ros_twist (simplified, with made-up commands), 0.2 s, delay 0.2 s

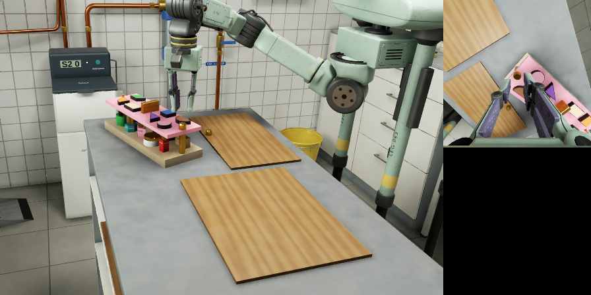R 745 34 164, 0 0 -100, 88 -48 0, 25. Base. Camera 1038 1103 545, -32 -85 -41, -94 33 5

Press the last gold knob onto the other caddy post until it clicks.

twist: {linear: {x: 0.000, y: 0.000, z: 0.000}, angular: {x: 0.00, y: 0.00, z: 0.00}}
gripper: {position: 0.025}
cmd_vel: {linear: {x: 0.098, y: -0.024}, angular: {z: 0.00}}
